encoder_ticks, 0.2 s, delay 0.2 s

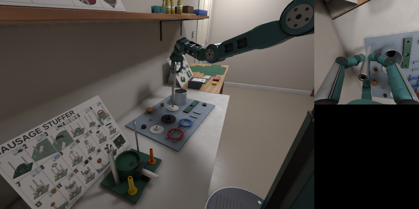R joints 32 59 43 -17 -51 -159, 651 -395 1082, 16 -18 -97, -65 72 -24, 12, tips 0 -14 152, 12 7 153, -13 8 152. Torso joints 776. Base. Camera 238 673 1414, 42 -77 -47, -89 -46 -5
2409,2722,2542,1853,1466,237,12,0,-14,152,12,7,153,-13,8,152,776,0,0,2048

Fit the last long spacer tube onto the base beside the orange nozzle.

2361,2618,2798,1877,1320,190,0,0,-5,148,-2,-2,144,1,0,145,776,0,0,2048
